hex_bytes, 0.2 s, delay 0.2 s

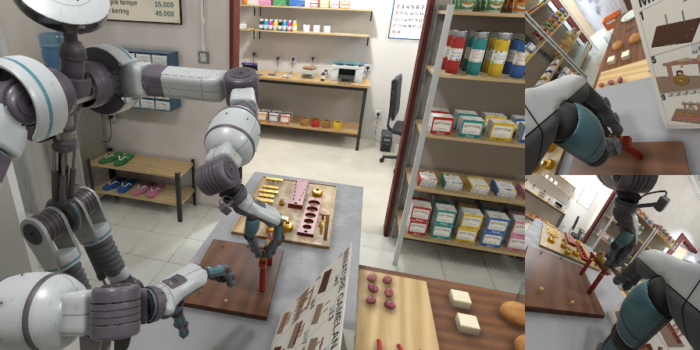R -109 626 671, 33 87 36, 58 -49 65, 119, tips 21 -14 152, 30 130 154, 6 130 154. L 23 606 854, 1 100 0, -97 1 -25, 4, tips 22 -46 152, 33 -68 153, 9 -72 154. Base. Camera 1620, 1 41 91, 100 -4 0

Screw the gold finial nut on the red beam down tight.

8008008008008008000008008008008008008008008008007F88048007EA801CD0FFF7FC80E8018027F180B800800800800800800
